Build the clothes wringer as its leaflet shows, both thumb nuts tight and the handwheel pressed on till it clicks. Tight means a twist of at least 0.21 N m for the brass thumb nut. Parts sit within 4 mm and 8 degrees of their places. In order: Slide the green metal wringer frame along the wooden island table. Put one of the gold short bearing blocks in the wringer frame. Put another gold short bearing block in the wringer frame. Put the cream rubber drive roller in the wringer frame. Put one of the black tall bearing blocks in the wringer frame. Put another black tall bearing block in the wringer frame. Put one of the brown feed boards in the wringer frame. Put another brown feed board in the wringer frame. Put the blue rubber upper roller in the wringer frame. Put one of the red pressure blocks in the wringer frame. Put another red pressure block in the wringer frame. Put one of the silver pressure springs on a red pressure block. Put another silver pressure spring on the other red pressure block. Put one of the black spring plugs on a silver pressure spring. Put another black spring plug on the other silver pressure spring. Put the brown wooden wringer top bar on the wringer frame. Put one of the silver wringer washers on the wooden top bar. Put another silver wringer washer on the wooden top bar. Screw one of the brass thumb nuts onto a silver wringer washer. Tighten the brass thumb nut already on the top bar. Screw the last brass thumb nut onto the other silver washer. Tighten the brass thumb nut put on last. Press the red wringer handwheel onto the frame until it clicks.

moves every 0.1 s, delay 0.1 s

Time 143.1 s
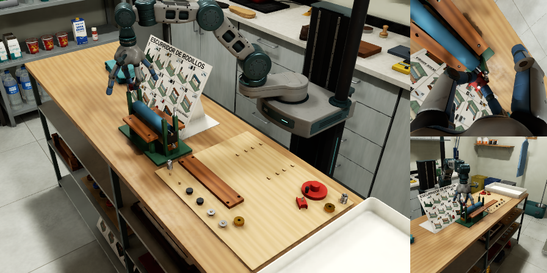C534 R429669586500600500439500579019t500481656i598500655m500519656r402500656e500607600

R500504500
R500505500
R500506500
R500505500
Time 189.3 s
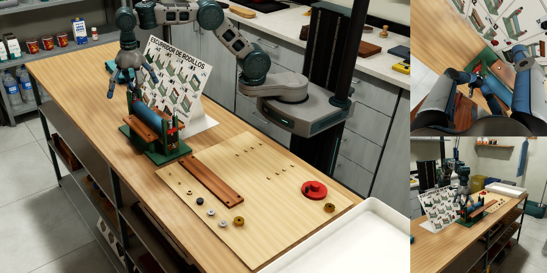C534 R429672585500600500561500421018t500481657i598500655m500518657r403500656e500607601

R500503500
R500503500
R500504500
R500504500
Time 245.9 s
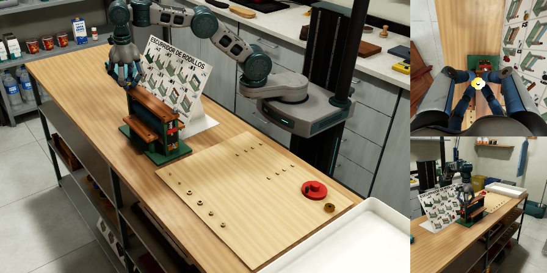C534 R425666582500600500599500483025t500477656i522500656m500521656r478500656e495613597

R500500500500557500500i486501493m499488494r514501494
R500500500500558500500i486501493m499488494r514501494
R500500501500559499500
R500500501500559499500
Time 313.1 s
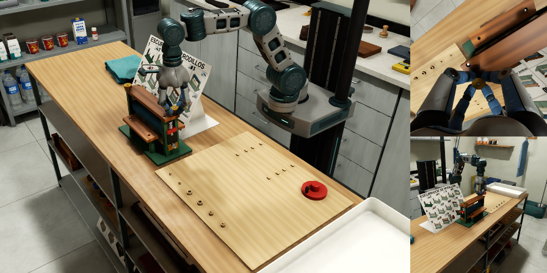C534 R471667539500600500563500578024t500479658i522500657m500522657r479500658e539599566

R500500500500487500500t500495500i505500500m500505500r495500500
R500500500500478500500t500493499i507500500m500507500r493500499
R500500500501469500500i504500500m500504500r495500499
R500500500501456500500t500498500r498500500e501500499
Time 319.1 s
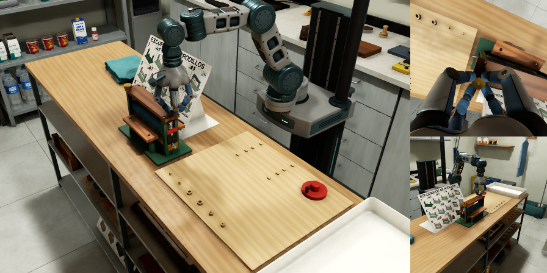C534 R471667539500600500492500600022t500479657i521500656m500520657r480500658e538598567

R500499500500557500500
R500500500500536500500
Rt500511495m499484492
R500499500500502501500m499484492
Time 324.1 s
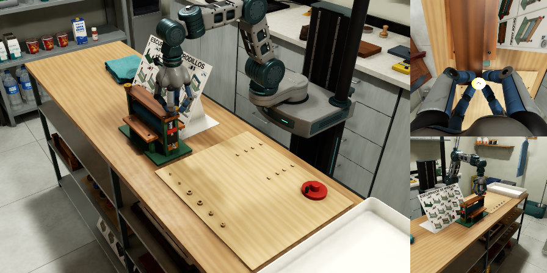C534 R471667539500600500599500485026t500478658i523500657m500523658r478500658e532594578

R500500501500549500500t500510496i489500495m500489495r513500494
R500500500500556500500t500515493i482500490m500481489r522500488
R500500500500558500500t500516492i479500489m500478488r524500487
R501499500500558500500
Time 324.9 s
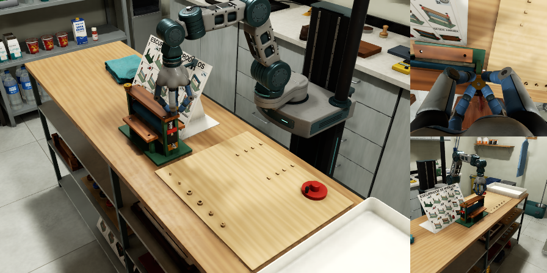C534 R471667539500600500488500401023t500479657i521500656m500521657r479500657e535595573

R501499500500558500500e505503492
R501499500500558500500
R500499500500559500500
R500499500500559500500
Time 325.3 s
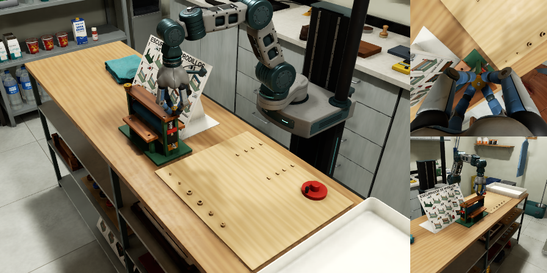C534 R471667539500600500417500444023t500479657i521500656m500521657r479500657e536596570

R500499500500558501500
R500499500500558501500
R500499500500558500500
R500499500500551500500
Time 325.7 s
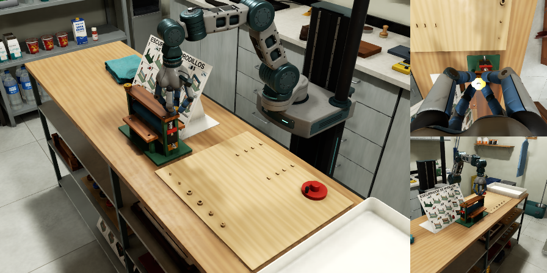C534 R471667539500600500404500527023t500479657i521500656m500521657r479500657e537597568

R500499500500537500500
R500499500500527501500
R500499500500524501500t500510496i487499494m499485493r516499493
R500499500500524500500t500511495i486499493m499484492r517499492
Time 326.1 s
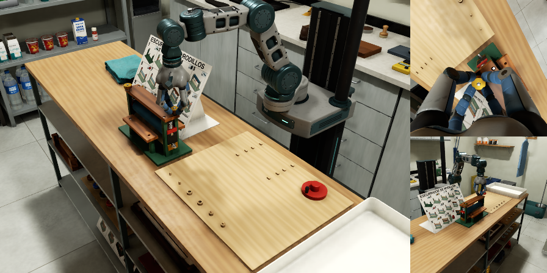C534 R471667539500600501436500576023t500479657i521500656m500521657r479500657e538597567

R500499500500524500500t500512494i483499491m499482490r519499490
R500499500500518500500t500514493i481499490m499479488r522499488
R500499500500509500500t500515493i480499490m499478488r523499488
Ri480499489m499478488r523499488
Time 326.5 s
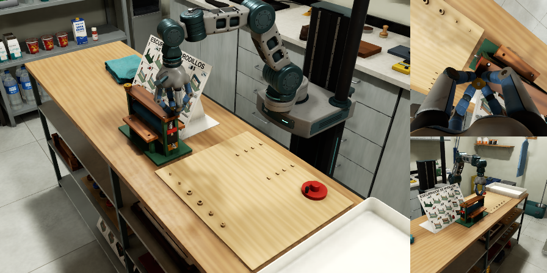C534 R471667539500600501463499593023t500479657i521500657m500521657r479500657e538598567

Ri480499489m499478488r523499488
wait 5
R500498500
hold
hold
R500498501500507501500t500516492i477499487m499475485r526499485
R500498501500513501500t500517492i476499487m499474485r526499485
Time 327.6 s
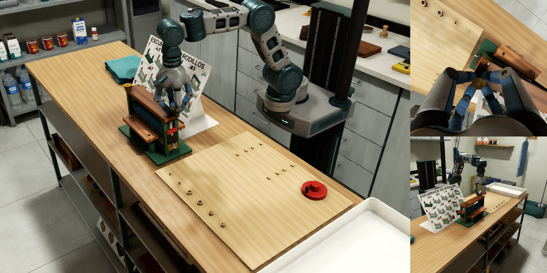C534 R471667539500600501464499593023t500479657i521500656m500521657r479500657e538598567

R500498500500518500500i476499487m499474485r527499485
R500498500500519500500i476499487m499474485r526499485
R500498500500513500500
hold
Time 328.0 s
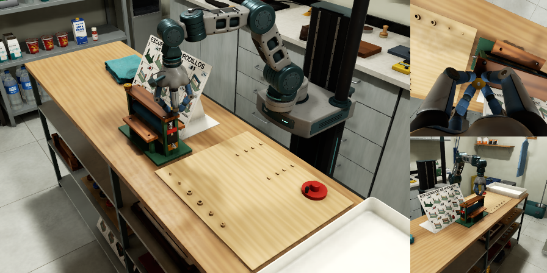C534 R471667539500600501486499599023t500479657i521500656m500521657r479500657e538598566

Ri476499487m499474485r527499485
Ri476499487m499474485r527499485
Ri476499487m499474485r527499485
Ri476499486m499474484r527499484
Ri476499486m499474484r527499484
Ri476499487m499474485r527499485
Ri476499487m499474485r527499485
Ri476499487m499474485r527499485
Ri476499486m498474484r527499484
Ri476499486m498474484r527499484
Ri476499486m498474484r527499484
Ri476499487m498474485r527499485
Rt500509496i487499494m499486493r514499493
Rt500501500i500500499m500500499r500500499
Rt500498500i502500500m500502500r498500500
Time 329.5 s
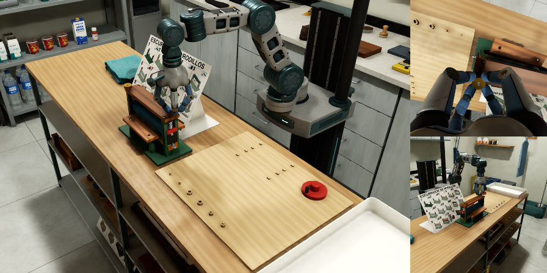C534 R471667539500600501489499599024t500479657i521500657m500521657r479500657e538598566

R500498501t500496500i504500500m500504500r496500500
Rt500493500i506500500m500506500r493500500
R500500500500501500500t500493499i506500500
R501500500t500496500i503500501r496500500
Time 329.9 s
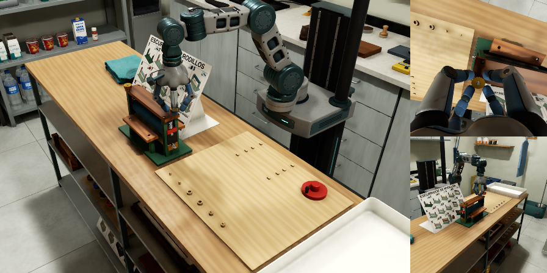C534 R471666539500600501490499600035t500473658i527500657m500527657r473500658e538598566

R501500500t500499500r499500500
hold
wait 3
R500501500
R500502500
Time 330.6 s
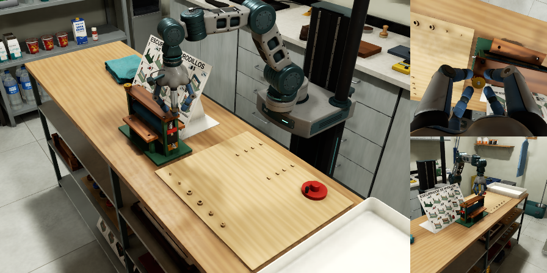C534 R472666539500600501491499600040t500471657i529500658m500529657r471500658e538598566

hold
hold
hold
R500492500
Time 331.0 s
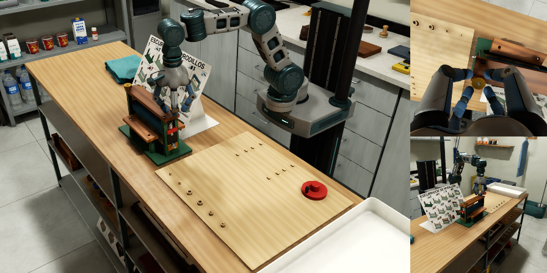C534 R472667539500600501491499600040t500471657i529500658m500529657r471500658e538598566

R500484500
R500484500
R500490500
R500495500
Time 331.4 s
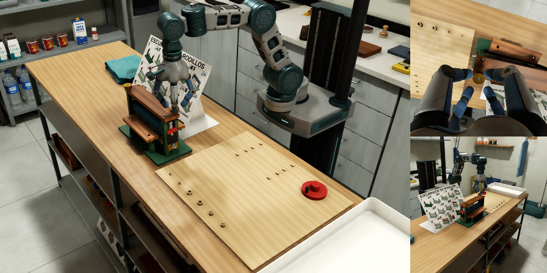C534 R472662539500600500491499600040t500471657i529500658m500529657r471500658e538598567

hold
hold
hold
R503498512498495502500t500505500i494500500m500495500r506500500
R508497523497489504500
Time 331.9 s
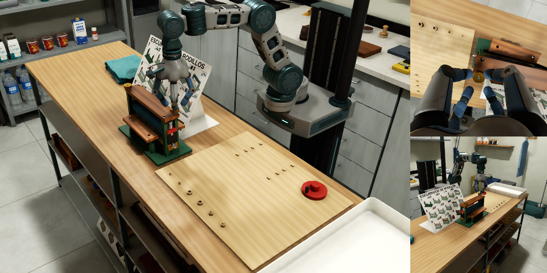C534 R472661539500600501491499600040t500471657i529500658m500529657r471500658e538598567

R511497530499480503500t500505500i494500500r506500500
R510501529501471500500t500505500i494500500m500495500r506500500
R507511524502466498500t500505500i494500500m500495500r506500500
R505518520503464498500t500505500i494500500m500495500r506500500
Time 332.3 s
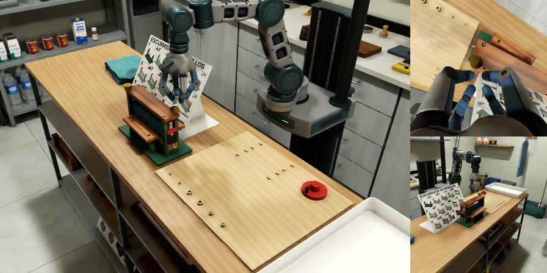C534 R475660550497600498463500593028t500477657i522500658m500524657r478500658e546593573

R504521514502463498500t500505500i494500500m500495500r506500500e501501500
R504522509502463499500t500505500i494500500m500495500r506500500
R503525508501463499500t500505500i494500500m500495500r506500500
R503528509501464500500t500505500i494500500m500495500r506500500
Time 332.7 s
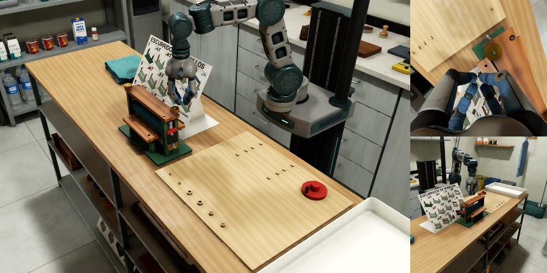C534 R477669557499600500420500561016t500483657i515500658m500518657r485500658e547593574

R503535511500469500500t500505500i494500500m500495500r506500500
R504540511500475500500t500505500i494500499m500495500r506500499
R503536508500485500500t500506500i495500499m500494500
R502527505t500507499m500493500
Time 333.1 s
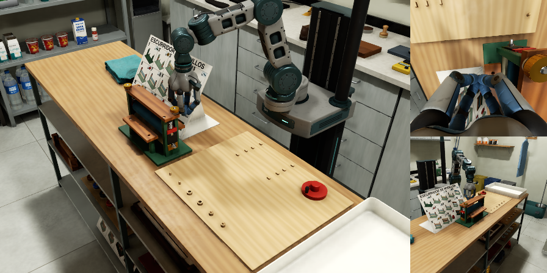C534 R479684561500600500402500519007t500488659i510500659m500514658r490500659e545594575

R501517502t500505498m500494498r504500498
R500511501t500508496i490500495m500491495r510500495
R500506500500500500500t500511494i485500492m500487492r515500493
R500502500t500513493i483500490m500484491r518500491
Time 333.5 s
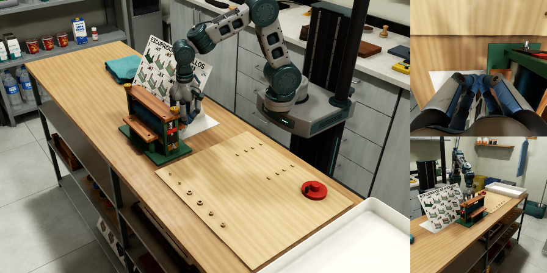C534 R479693562500600500401500514004t500489659i510500660m500512659r490500659e542595575

Rr517500491
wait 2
R499500499
R497501498
R496502497
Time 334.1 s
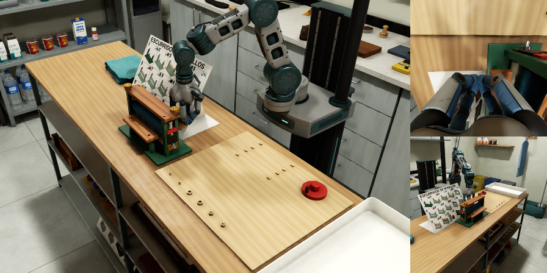C534 R479693562500600500401500514003t500489659i509500659m500511659r491500659e542595574

R496501497
R497500498500499501500
R498500498
R498501498
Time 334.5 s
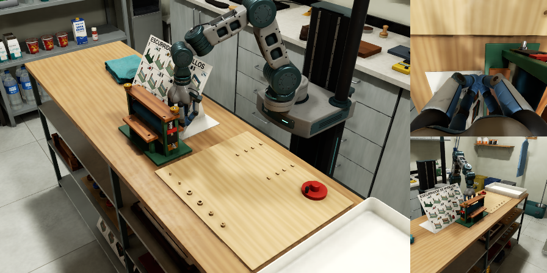C534 R477694561500600500401500513003t500489659i509500659m500511659r491500659e540595574

R498501498
R498501499
hold
R499500499
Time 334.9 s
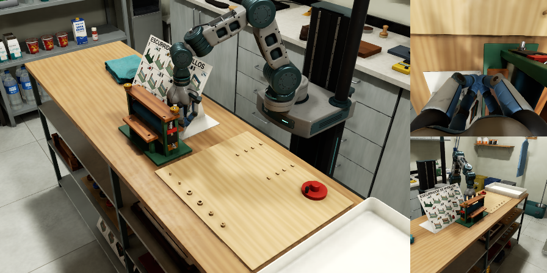C534 R477694560499600500401499513003t500489659i509500659m500511659r491500659e540596574

R499499500
R503496502
R506492505
R507486505
R504483503
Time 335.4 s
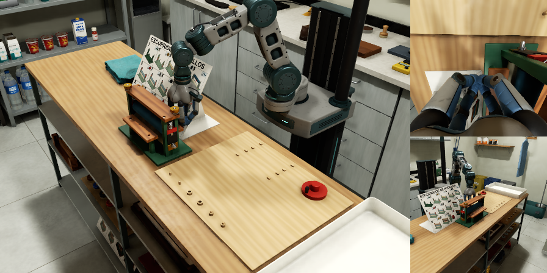C534 R478692561499600500401499513003t500489659i509500659m500511659r491500659e541595574

R502485501
R501490501
R500495501
R500498500
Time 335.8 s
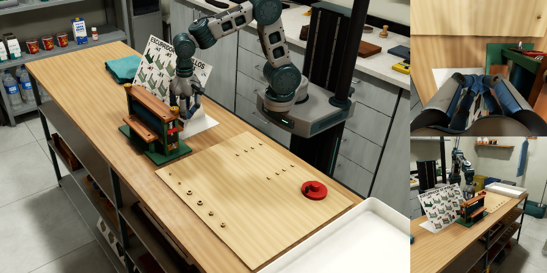C534 R479686562499600500401499513003t500489659i509500659m500511659r491500659e545593575

hold
R500500500
hold
hold
R500486500
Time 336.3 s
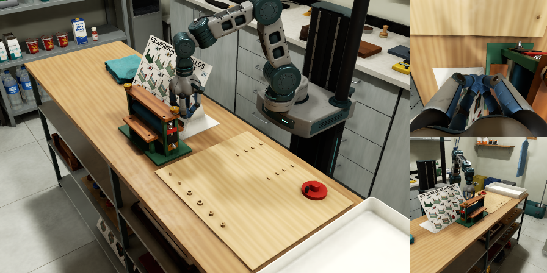C534 R479686562499600500401499513003t500489659i509500659m500511659r491500659e545593575

R500471500
R498456499
R494449495499500500500
R480454485498500502500
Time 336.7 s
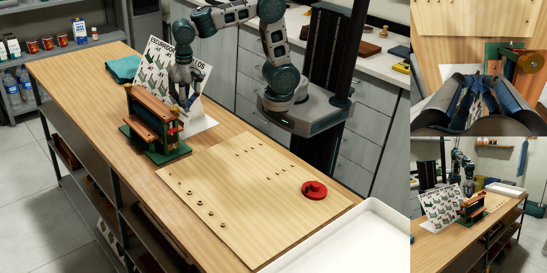C534 R478672562499600500401499513003t500489659i509500659m500511659r491500659e548592576

R466466475498500504500
R455483467497500505500
R450497463497500505500
R449509463497500504500
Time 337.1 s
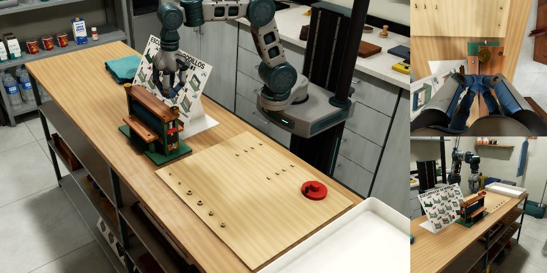C534 R463659550493600497401494513003t500489659i509500659m500511659r491500659e539594575

R450519463497500503500
R455532467
R462542472500501500500
R474550480502501497500
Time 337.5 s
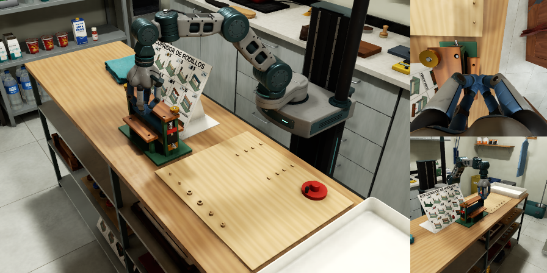C534 R444669536491599495401492514003t500489659i509500659m500511659r491500659e518606569

R484552488503500494500
R492544495503500494500
R497533498502500496500
R500521499
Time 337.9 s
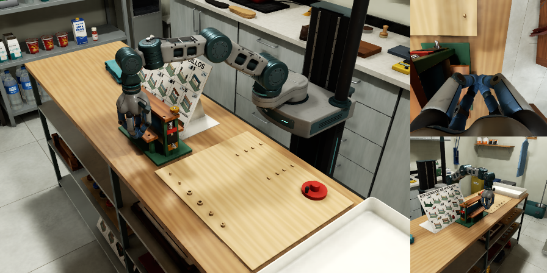C534 R438688532500600500401500514003t500489659i509500659m500511659r491500659e504621563

R500512499
R500506501
hold
hold
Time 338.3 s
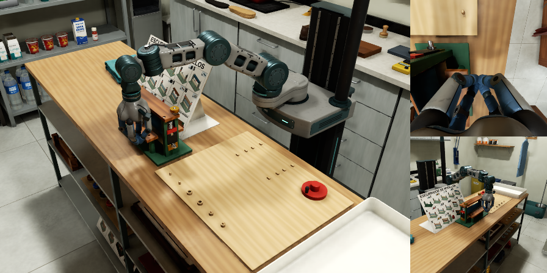C534 R438693532500600500401500514003t500489659i509500659m500511659r491500659e503623563

R500500500
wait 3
R502500500
R504501501
R505501502
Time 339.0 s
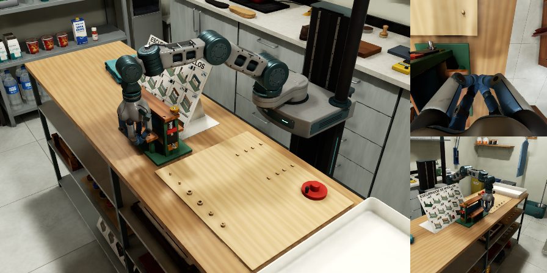C534 R439693531500600500401500514003t500489659i509500659m500511659r491500659e504623563

R503500503
R503500503e504499498
R503501502
R503501501
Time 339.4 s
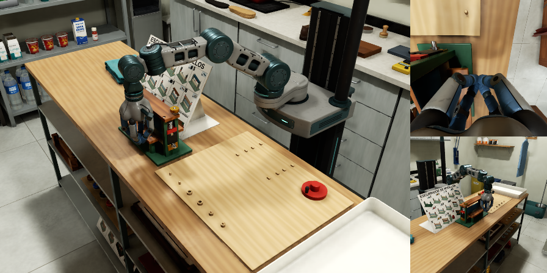C534 R440694533500600500401500514003t500489659i509500659m500511659r491500659e505621563

R502500502
R501500502
hold
R501500500
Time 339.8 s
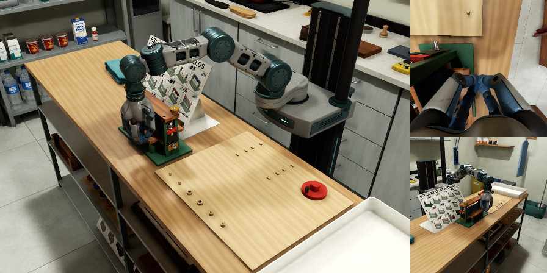C534 R441694533500600500401500514003t500490659i509500659m500511659r491500659e507620562

R500500500
R497496498
R493492495
R493486496
R496483497
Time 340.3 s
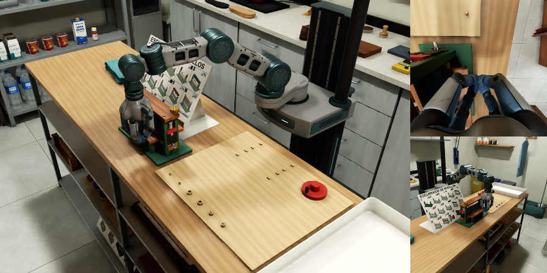C534 R440692532500600500401500514003t500489659i509500659m500511659r491500659e505622562

R498485498500499500500
R499490499
R499495500
hold
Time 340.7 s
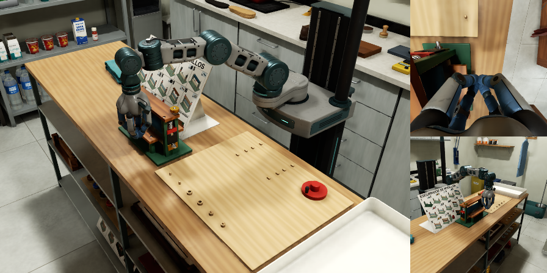C534 R438686531500600500401500513003t500489659i509500659m500511659r491500659e504623562

hold
hold
hold
R503487501499500502500t500511494i486500492m500487493r514500492
R507473503497500505500t500512494i484500491m500485492r516500491
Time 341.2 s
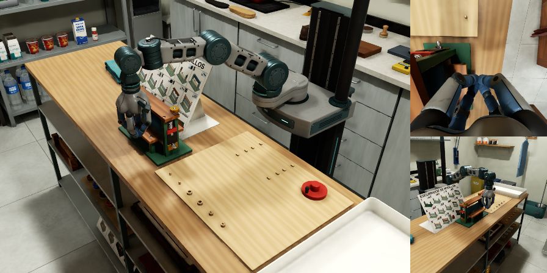C534 R438686531500600500401500513003t500489659i509500659m500511659r491500659e503623562

R518462508496500506500
R529457513497500506500
R536455515498499504500
R540454516498499503500
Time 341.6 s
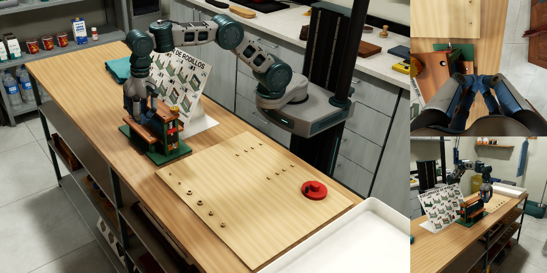C534 R445672534492600495401492513003t500489659i509500659m500511659r491500659e517608566

R542457519499499502500
R546461521500499501500
R551471521500498500500
R554481523500498499500
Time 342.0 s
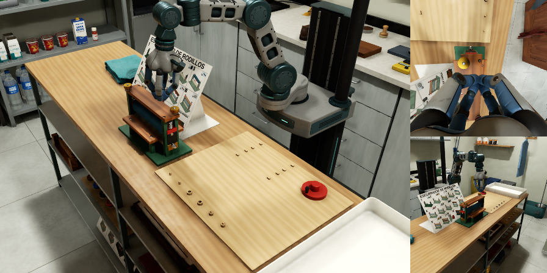C534 R463653542487599493401488512003t500489659i509500659m500511659r491500659e538595573

R556491525501498498500
R558497525501498498500e558494509
R558500525501497499500
R557500525501497498500
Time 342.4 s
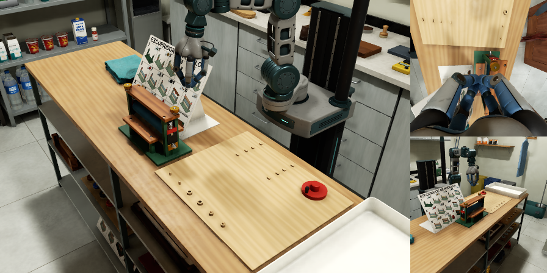C534 R486648552487599492401488509003t500489659i509500659m500511659r491500659e563590579

R549499522503497495500
R539500517506498492500
R526500511507498490500e503503509
R516500507505499491500e491503516
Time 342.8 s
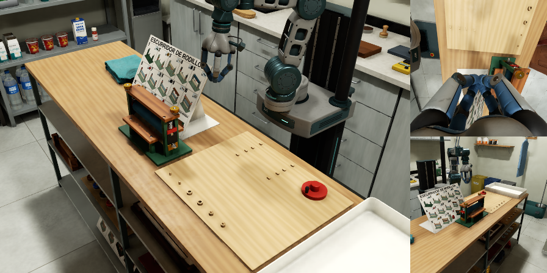C534 R508648561492600495400492504003t500489659i509500659m500511659r491500659e582591582

R505499505503500494500e490501513
Re494500505
R501501499
hold
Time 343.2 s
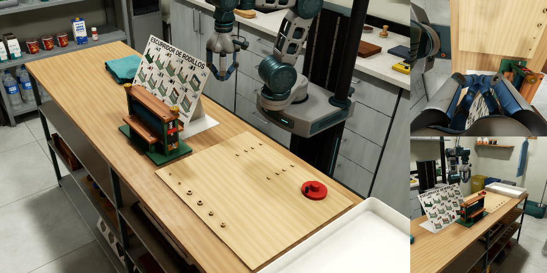C534 R512648563500600500400500503003t500489659i509500659m500511659r491500659e580592586

hold
hold
hold
B499500502
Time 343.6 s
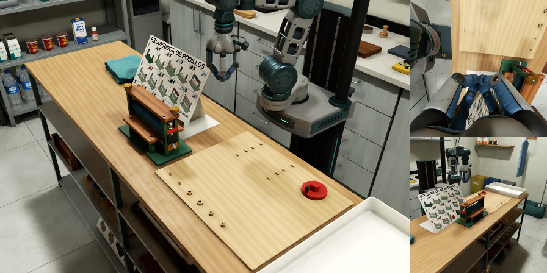C534 R512648563500600500400500503003t500489659i509500659m500511659r491500659e580592586

B497500507
B494500516
B491500525
R501499500 B488500533
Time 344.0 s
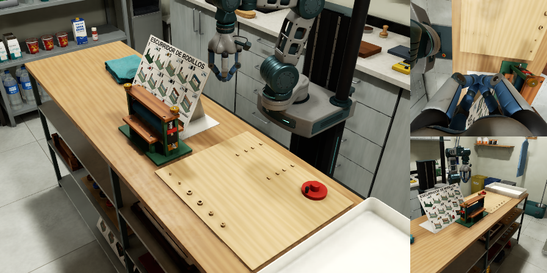C534 R514649562500600500400500501003t500489659i509500659m500511659r491500659e581592586

B485499540
R501500500500499500500 B482499547
B480499553
B478499558
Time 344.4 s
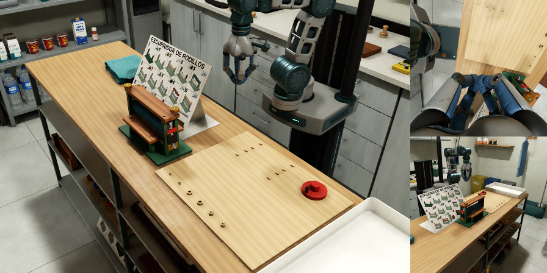C534 R528649557500600500401500488003t500489659i509500659m500511659r491500659e592592589

B476498564
R501499500 B474498569
B472498572
B471498574
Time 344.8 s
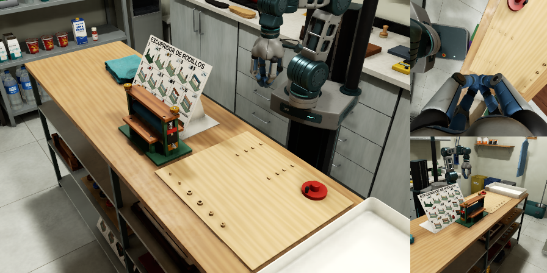C534 R551648552500600500405500468003t500489659i509500659m500511659r491500659e607592596

B470498577
B469498579
R500500500 B469498580
B470497580
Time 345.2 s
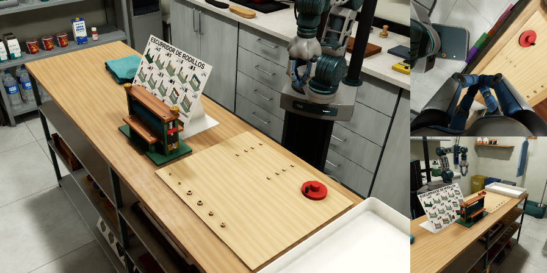C534 R580648552500600500415500447003t500489659i509500659m500511659r491500659e624592608

B470497578
B471498574
B472498571
B473498570
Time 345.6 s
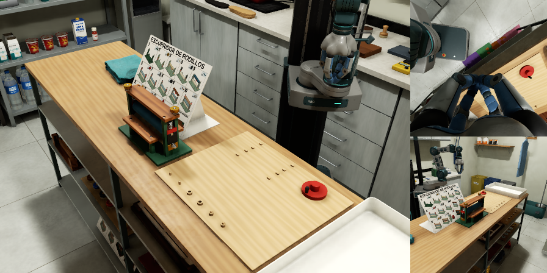C534 R609648560500600500431500428003t500489659i509500659m500511659r491500659e637592625

B475498566
B477498560
B479498554
B481499548
